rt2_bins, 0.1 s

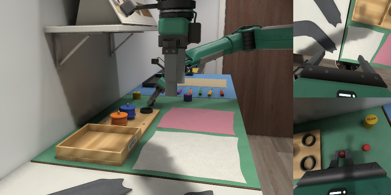R 743 -309 25, 60 0 -80, -1 -100 -1, 21. L 560 241 214, 0 0 -100, 0 -100 0, 110. Base. Camera 490 748 313, 24 -94 -24, -97 -24 -2

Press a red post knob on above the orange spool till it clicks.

0 128 137 139 128 128 128 253 128 128 128 128 128 128 0 128 128 128
